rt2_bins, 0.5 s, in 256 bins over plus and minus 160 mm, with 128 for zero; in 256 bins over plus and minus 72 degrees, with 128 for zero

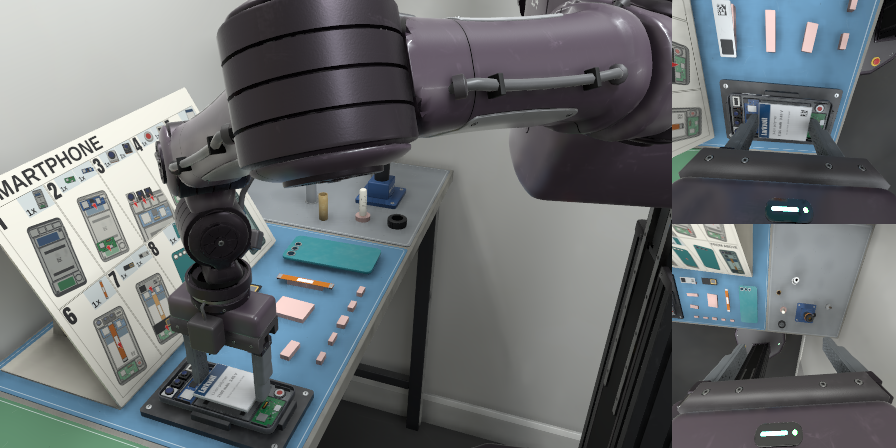R 364 -276 379, 0 0 -100, 0 -100 0, 110. L 449 222 42, 0 0 -100, -98 20 0, 72. Base. Camera 234 730 548, 15 -86 -48, -99 -17 -1

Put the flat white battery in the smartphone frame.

0 128 128 128 128 128 128 0 128 128 120 128 128 129 52 128 128 128
